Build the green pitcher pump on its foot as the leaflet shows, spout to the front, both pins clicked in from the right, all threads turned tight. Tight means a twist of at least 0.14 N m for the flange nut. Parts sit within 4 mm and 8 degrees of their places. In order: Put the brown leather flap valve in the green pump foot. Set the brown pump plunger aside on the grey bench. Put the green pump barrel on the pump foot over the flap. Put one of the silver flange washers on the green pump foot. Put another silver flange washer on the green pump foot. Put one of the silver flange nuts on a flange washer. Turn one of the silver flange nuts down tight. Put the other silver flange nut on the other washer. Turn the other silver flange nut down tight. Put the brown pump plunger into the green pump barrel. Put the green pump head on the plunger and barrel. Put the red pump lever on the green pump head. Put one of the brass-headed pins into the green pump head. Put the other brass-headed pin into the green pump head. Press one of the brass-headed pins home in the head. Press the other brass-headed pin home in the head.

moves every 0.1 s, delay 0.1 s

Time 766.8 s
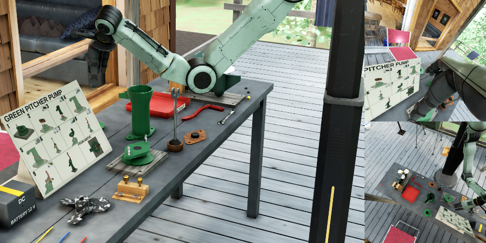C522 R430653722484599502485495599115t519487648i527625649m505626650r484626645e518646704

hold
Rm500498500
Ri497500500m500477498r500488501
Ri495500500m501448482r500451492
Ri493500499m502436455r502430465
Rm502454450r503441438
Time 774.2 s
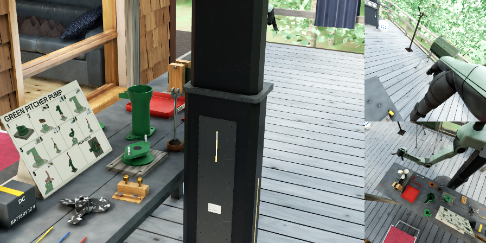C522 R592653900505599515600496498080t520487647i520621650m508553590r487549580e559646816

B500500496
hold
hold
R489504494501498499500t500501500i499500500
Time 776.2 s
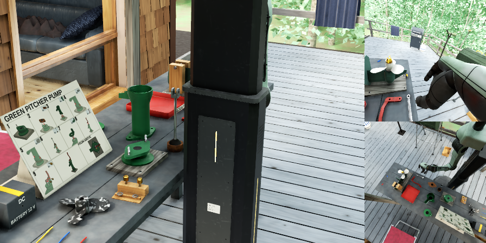C522 R550677840492591541584483552030t520521648i520588650m508553589r487549580e566674735

R489515462502488504500t499497501m500500501r500500501
R489516462502487504500
R490518463501487505500t500497500
R492519463501487505500
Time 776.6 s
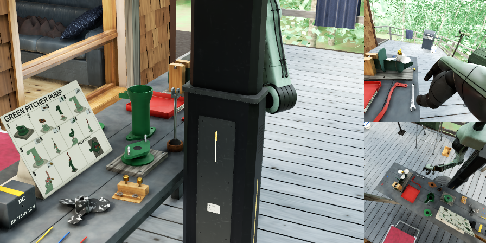C522 R545683823480589542573485567031t519521649i520591650m508553590r487549580e584667713

R492520462500487506500
R492523461500486507500
R491527461499485507500
R490531462498485507500
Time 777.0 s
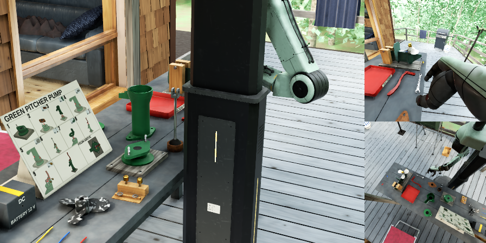C522 R541693806464586537559490580032t519520649i520592650m508553590r487549580e606652700

R490534467498486507500
R490534473497487506500
R489533481497490505500
R488531489498493504500
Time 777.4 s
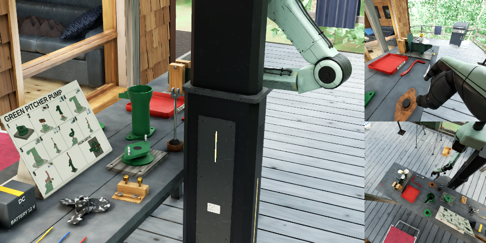C522 R536707792450583525542497591032t519520649i520592650m508553590r487549580e624641703

R488527496499496502500
R488521501
R491514503
R496506502499500500500
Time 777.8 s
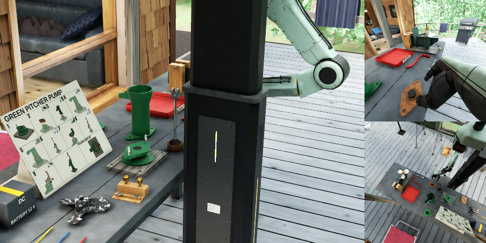C522 R531717791447582522537499593032t519520649i520592650m508553590r487549580e626644711

hold
hold
hold
hold
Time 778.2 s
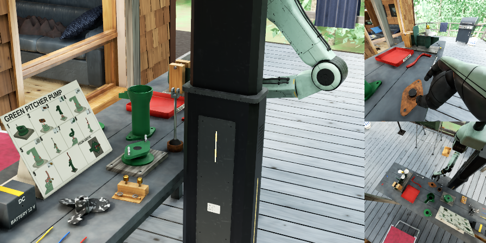C522 R530718791447582522537500593032t519520649i520592650m508553590r487549580e624645711

hold
hold
hold
R494511504
